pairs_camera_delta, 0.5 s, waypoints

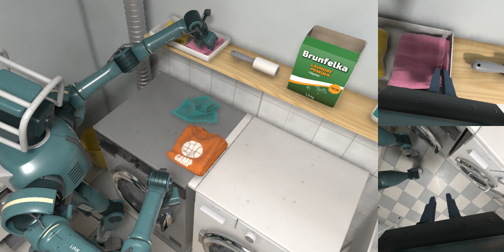R -90 309 1059, -1 67 74, 97 -18 17, 26. L 95 -349 1298, 37 23 90, 75 49 -44, 7. Base. Camera 1998, 1 -66 -75

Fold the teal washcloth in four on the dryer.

R: position x=+0 y=+0 z=+0 rotation rx=+0.3 ry=-0.4 rz=-0.7 | L: position x=-2 y=-4 z=-7 rotation rx=+0.0 ry=+0.6 rz=+0.5 grip=+6
